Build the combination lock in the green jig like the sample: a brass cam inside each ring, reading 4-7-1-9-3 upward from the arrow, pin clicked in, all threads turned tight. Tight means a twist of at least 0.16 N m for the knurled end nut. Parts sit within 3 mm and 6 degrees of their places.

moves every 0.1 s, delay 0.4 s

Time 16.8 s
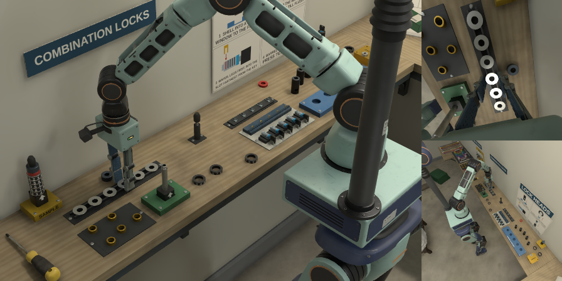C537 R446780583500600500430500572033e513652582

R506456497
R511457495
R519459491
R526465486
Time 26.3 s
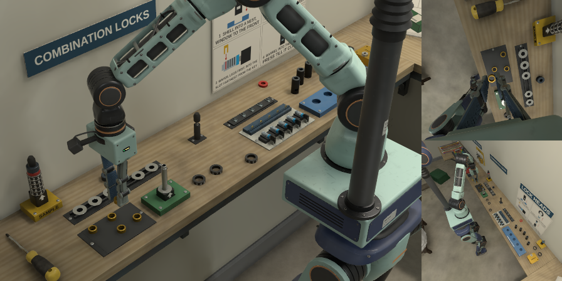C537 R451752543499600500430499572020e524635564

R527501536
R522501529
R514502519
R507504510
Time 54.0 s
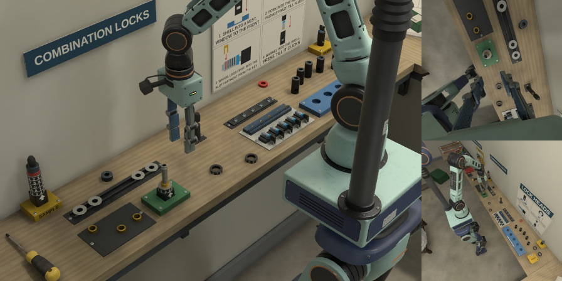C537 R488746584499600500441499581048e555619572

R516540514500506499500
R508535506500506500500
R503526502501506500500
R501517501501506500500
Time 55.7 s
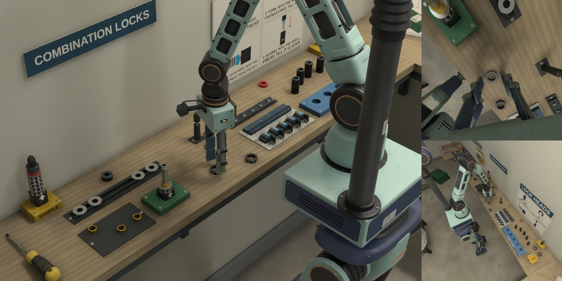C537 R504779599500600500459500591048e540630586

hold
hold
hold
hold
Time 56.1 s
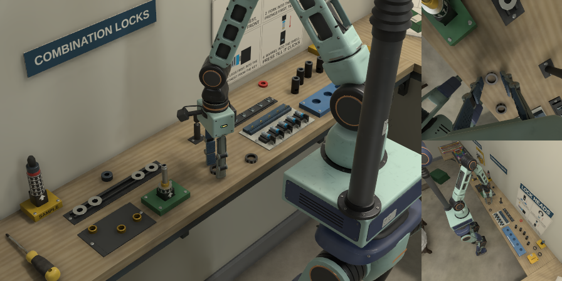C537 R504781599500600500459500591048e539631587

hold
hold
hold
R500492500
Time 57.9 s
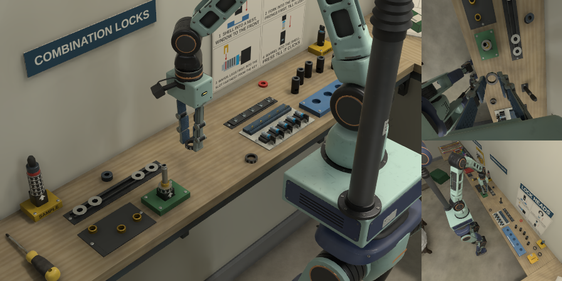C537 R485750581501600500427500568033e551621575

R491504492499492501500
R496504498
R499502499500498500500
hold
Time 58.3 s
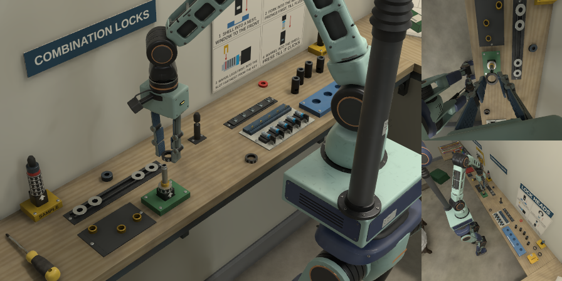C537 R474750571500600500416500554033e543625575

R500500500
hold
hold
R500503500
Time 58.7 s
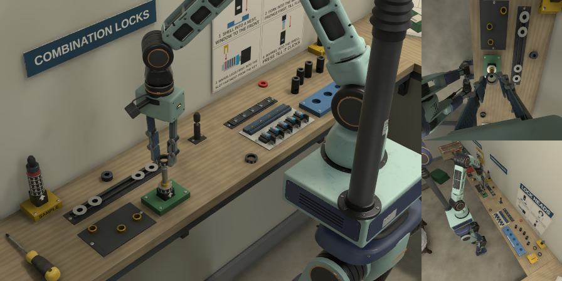C537 R473751571500600500413500550033e541626575

R499507499
R499508499
R500508500
R501511500
R500515500
R500518500
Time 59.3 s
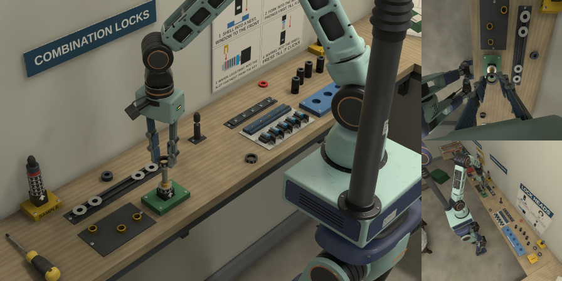C537 R472753570500600500413500550033e540627576

R500519500e489507499
R500518500
R500518500
R500515500
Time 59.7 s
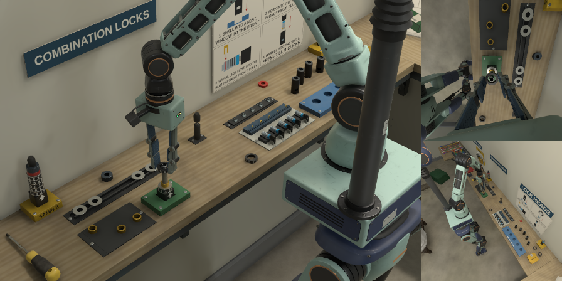C537 R472759570500600500413500550033e536629577

R500511500
R500506500
hold
R500501500
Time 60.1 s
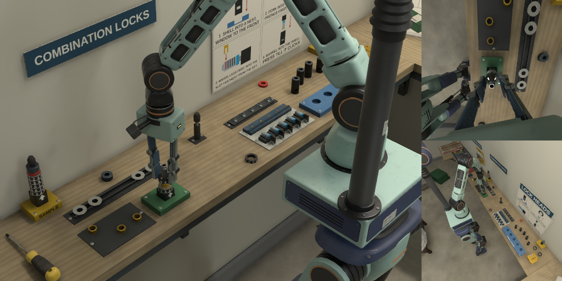C537 R472767571500600500413500550033e532632577

R500500500500500500511
hold
hold
hold
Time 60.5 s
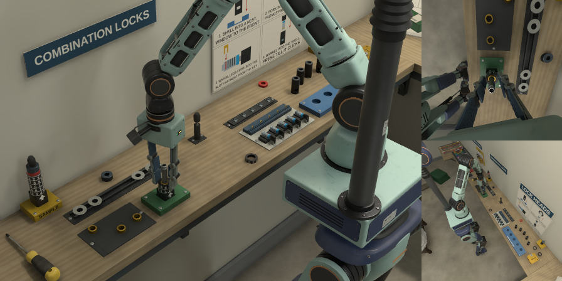C537 R472769570500600500413500550033e531633577

hold
hold
R500489500
R500476500500501500504
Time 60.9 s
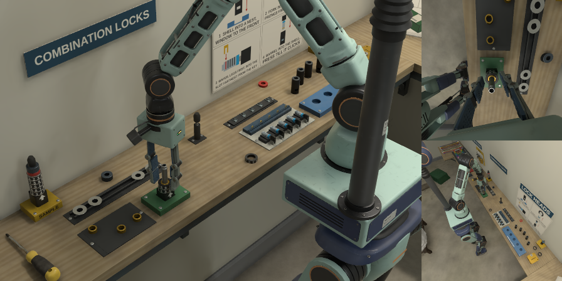C537 R473769570500600500413500550044e531633577

R499463500500502500500
R495459500500504500500
R479467498500505500500
R461480496500505500500
R451491495500505499500
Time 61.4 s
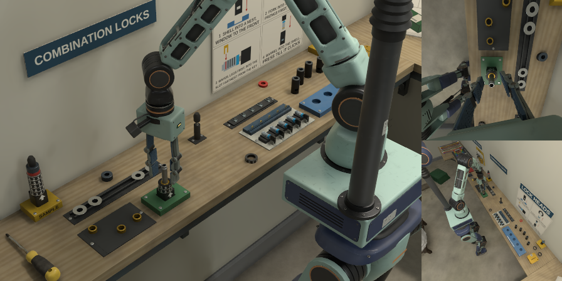C537 R472759570500600500414500551048e536629576

R448497495500505500500
R449503495500505500500
R450509495500505501500
R454521495500505501500
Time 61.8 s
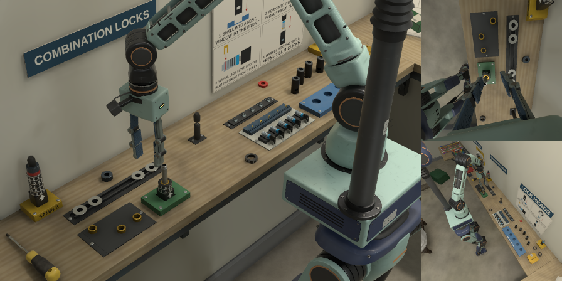C537 R458749569500600500418500557048e532631575

R461530496500505501500
R474535497500505501500
R486534499500505501500
R494527500500505502500
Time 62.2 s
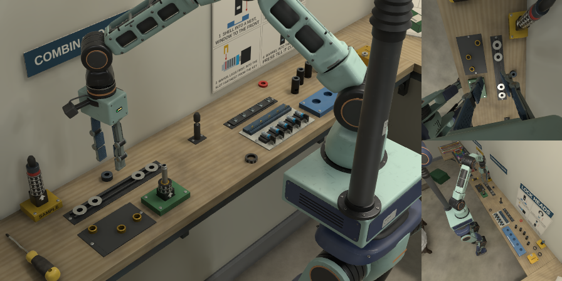C537 R437753568501600500423501563048e516645574

R498518500500505502500
R500509500500504501500
hold
R500501500500501500500
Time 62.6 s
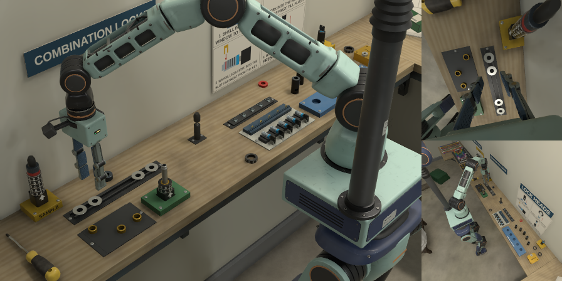C537 R429767567501600500428501569048e507657574

hold
hold
hold
R501513499
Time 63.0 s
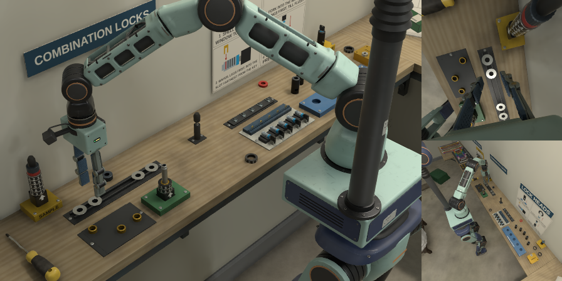C537 R429769567500600500431500572048e507657573

R502525499
R501526500
R500518500
R500510500
R500505500
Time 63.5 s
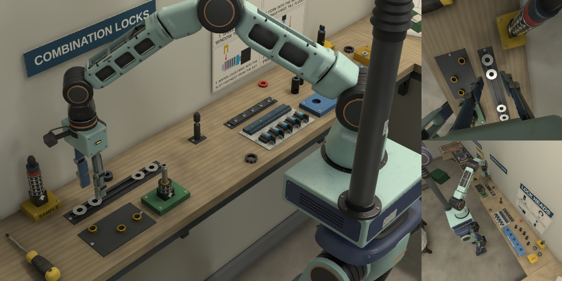C537 R430775567500600500431500572048e505660573

hold
hold
R500500500500500500481
hold
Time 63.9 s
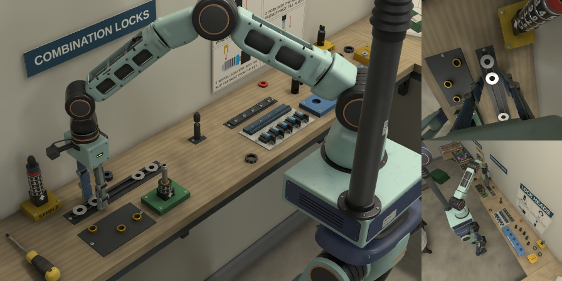C537 R430780567500600500431500572048e504662573

hold
hold
hold
hold
hold
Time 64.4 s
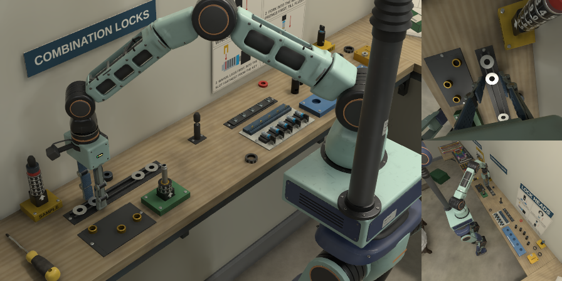C537 R430780567500600500431500572033e504663574

hold
R500492500
R500482500
R501470501
R504462501
R511457501
R519460501
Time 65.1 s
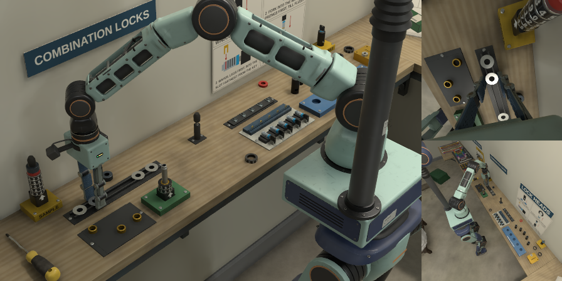C537 R430778567500600500431500572033e505660573

R528466503
R537474504
R543483504
R546490505
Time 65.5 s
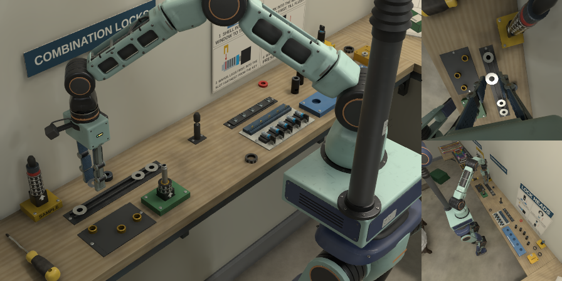C537 R433761567499600500431500572033e513649574

R546495505
R546498505
R541500504
R535501504
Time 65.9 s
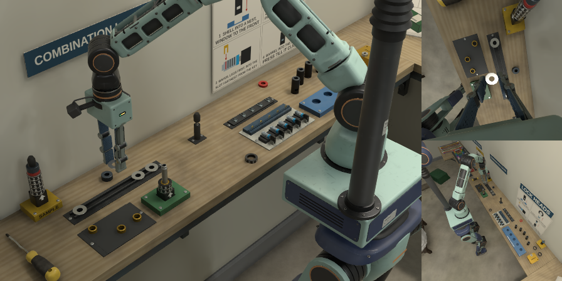C537 R449751568499600500431500572033e527635574

R523503502
R513504501
R505504500
hold
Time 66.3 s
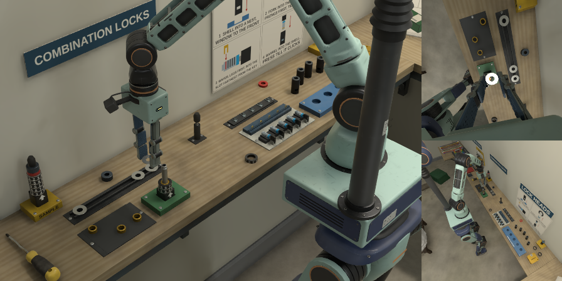C537 R468750570499600500431500572033e540626573

R500501501
hold
hold
hold
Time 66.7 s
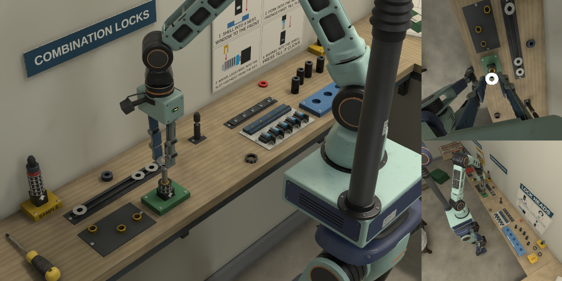C537 R473752570500600500431500572033e541625573

R500504499
R500508499
R500509500
R500509500
R500511500
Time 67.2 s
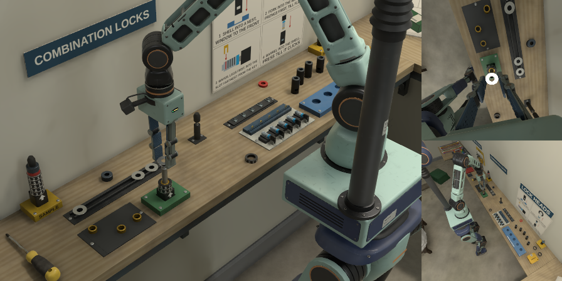C537 R473752571500600500431500572033e540626573

R500515500
R500519500
R500521500
R500518500
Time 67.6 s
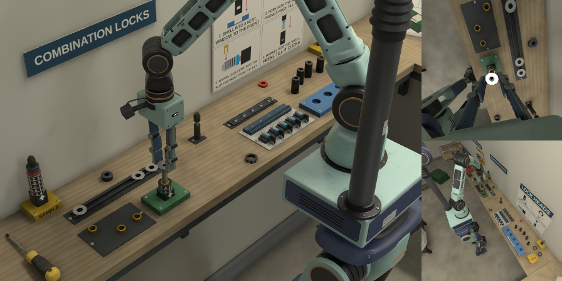C537 R473756571500600500431500572033e538627574

R500512500
R500506500
R500503500
hold
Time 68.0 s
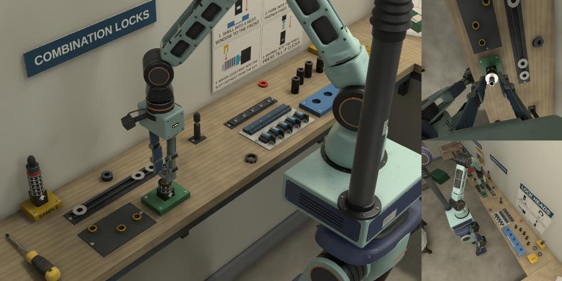C537 R473765571500600500431500572033e533631575

R500500500500500500511
hold
hold
hold
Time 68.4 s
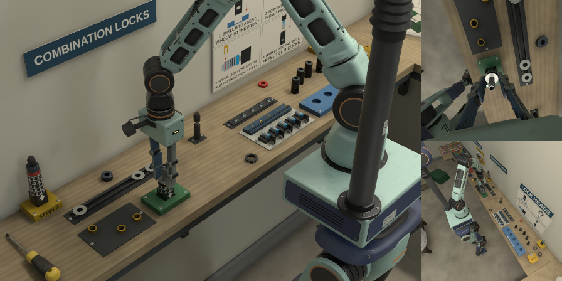C537 R473767571500600500431500572033e532631575

hold
hold
R500489500
R500476500500500500491
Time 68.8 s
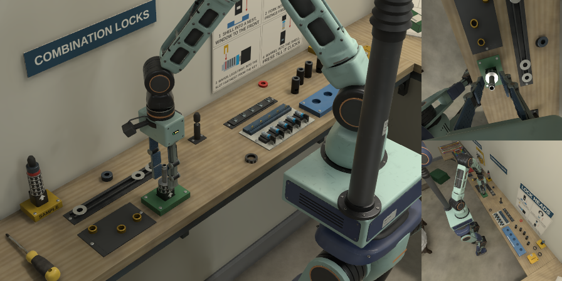C537 R473767571500600500431500572044e532631575

R498464498
R494462492
R482474479
R470491466
R464502460
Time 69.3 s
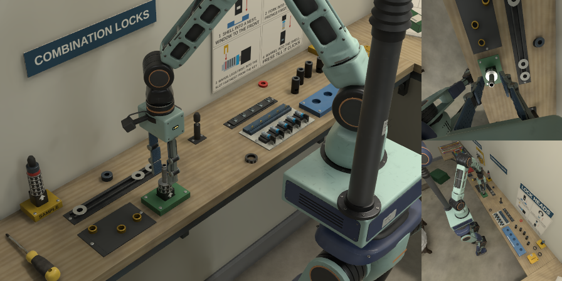C537 R473760570500600500431500572039e537628574

R465506460501500500500
R467514462
R471524467
R479531477
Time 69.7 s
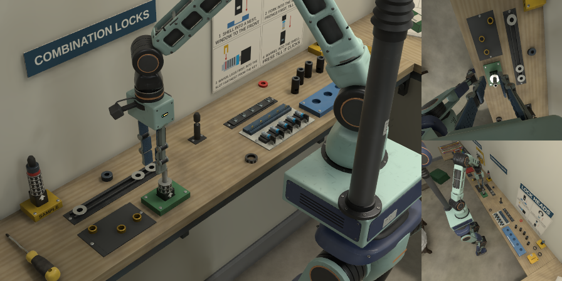C537 R463751560500600500431500572035e532630570

R489531488
R496525495
R498517498
R500509499
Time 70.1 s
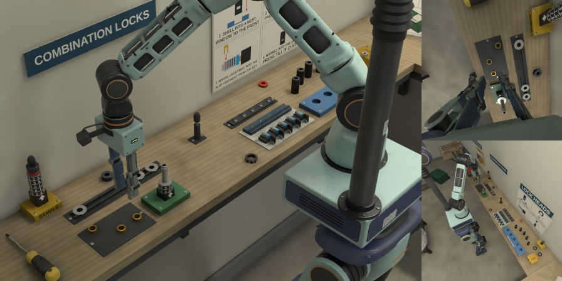C537 R450759545501600501431500572035e519640564

R500504500
hold
hold
hold
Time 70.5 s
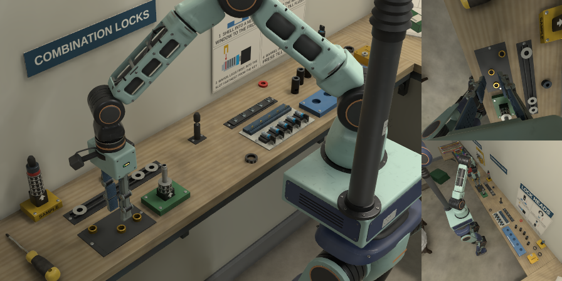C537 R448768543500600501431500572035e514645563

R500514500
R500527500
R500527500
R500518500
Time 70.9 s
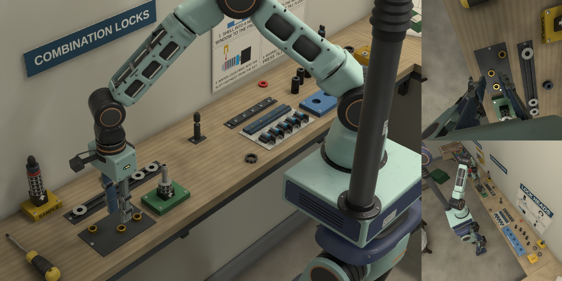C537 R448769543500600501431500572035e514645563

R500510500
R500505500
hold
hold
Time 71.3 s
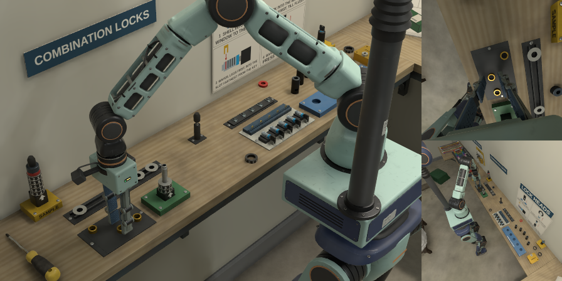C537 R448779543500600501431500572035e510650563

R500500500499500500482
hold
R500500500
hold
hold
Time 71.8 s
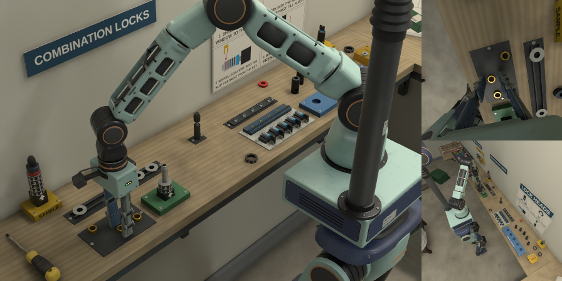C537 R448780543500600500431500572035e510651563

hold
hold
hold
R500492500
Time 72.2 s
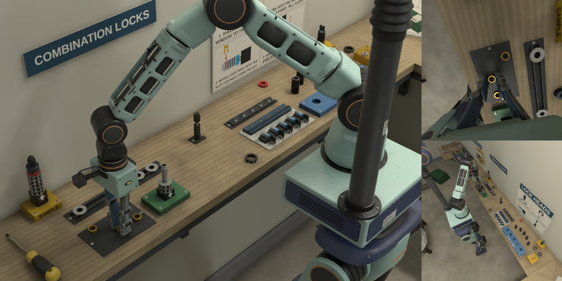C537 R448780543500600500431500572020e510651563

R500482500
R501470501
R503462503
R508455509
R515454516
R523462526
